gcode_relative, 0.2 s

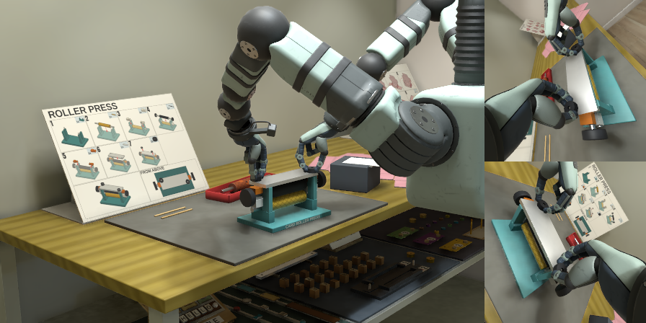R 461 -66 126, 1 2 -100, 96 28 1, 15, tips 16 26 104, 20 52 105, 5 55 105, -9 36 47. L 515 77 127, -1 0 -100, -35 93 1, 17, tips 12 -25 104, 20 -54 105, 5 -55 105, -8 -36 47. Base. Camera -460 1219 493, 65 -73 -22, -75 -66 -2

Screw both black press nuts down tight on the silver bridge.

T1 G91 G1 X0.0 Y0.4 Z-0.5 A0.1 B0.0 C-9.1 S0.1
T1 M100 (thumb) -0.3 1.0 -0.5
T2 G91 G1 X0.0 Y0.4 Z0.0 A0.0 B0.0 C0.0 S1.5
